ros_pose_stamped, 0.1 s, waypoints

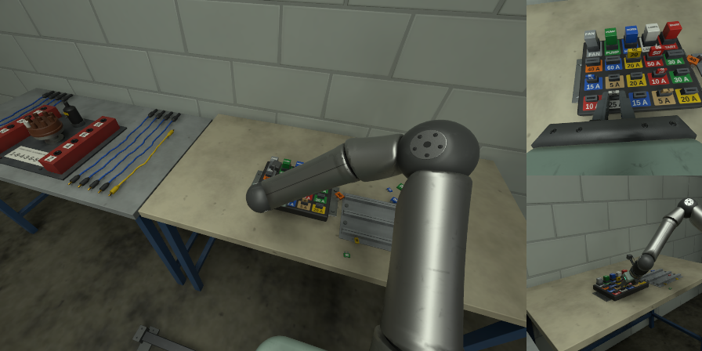R 527 283 68, 70 -1 -71, -1 -100 0, 18. Base. Camera 10 173 689, 67 20 -71, 28 -96 0
pose: {position: {x: 0.5273, y: 0.2833, z: 0.0684}, orientation: {x: 0.926, y: -0.005, z: 0.378, w: 0.001}}
gripper: {position: 0.0177}
base: {forward: 0.0000, left: 0.0000, turn_left: 0.000}

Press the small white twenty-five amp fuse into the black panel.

pose: {position: {x: 0.5274, y: 0.2822, z: 0.0681}, orientation: {x: 0.926, y: -0.006, z: 0.376, w: 0.002}}
gripper: {position: 0.0000}
base: {forward: -0.0001, left: -0.0005, turn_left: 0.000}
